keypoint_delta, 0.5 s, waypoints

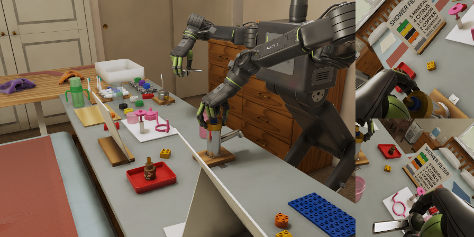R 13 324 1318, -1 100 0, -66 -1 -75, 30, tips 15 23 124, 23 68 125, 6 68 125, -10 43 56, -22 42 50. L 102 410 971, 1 100 -1, 99 -1 14, 45, tips 15 -17 124, 24 -77 125, 6 -76 125, -10 -42 57, -22 -42 51. Base. Camera 546, -1 37 93, 100 4 0

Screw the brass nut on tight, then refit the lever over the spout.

R500499501490501488510501510t502528491i498486496m500486494r500500500l501499501 L500501499481500471521500534t504455484i497525494m499523493r500500500l501501500 B500500500
